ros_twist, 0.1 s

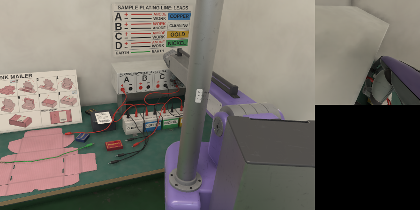R 857 146 182, 16 25 -95, 38 -91 -18, 0, tips 15 38 104, 19 58 104, 7 32 70, -8 29 64, -17 31 57. Base. Camera -589 265 819, 88 -1 -47, 2 -100 5

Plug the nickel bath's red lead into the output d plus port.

twist: {linear: {x: 0.008, y: 0.004, z: -0.007}, angular: {x: 0.00, y: 0.00, z: 0.00}}
gripper: {position: 0.000}
thumb: {thumb_x: -0.003, thumb_y: -0.006, thumb_z: 0.021}
index: {index_x: 0.004, index_y: -0.014, index_z: -0.024}
middle: {middle_x: 0.000, middle_y: 0.000, middle_z: 0.000}
ring: {ring_x: 0.000, ring_y: 0.000, ring_z: 0.000}
little: {little_x: 0.000, little_y: 0.000, little_z: 0.000}
cmd_vel: {linear: {x: 0.000, y: 0.000}, angular: {z: 0.00}}
